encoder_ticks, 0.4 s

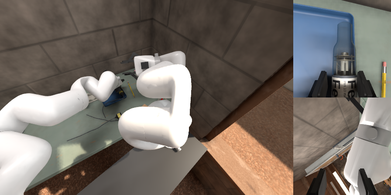R joints -83 -51 33 158 98 119 11, 411 -286 268, 58 81 -10, -54 29 -79, 47. L joints 52 42 0 82 -31 26 73, 544 -252 43, 51 -29 -81, -13 -96 26, 44. Camera -44 -48 650, 48 -40 -78, -64 -77 0
1109,1469,2421,3841,3158,3405,2170,47,2641,2527,2043,2978,1699,2340,2877,44

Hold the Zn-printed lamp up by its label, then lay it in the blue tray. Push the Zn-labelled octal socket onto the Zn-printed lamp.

1128,1344,2415,3854,3118,3374,2266,47,2595,2436,2077,3026,1735,2395,2805,44
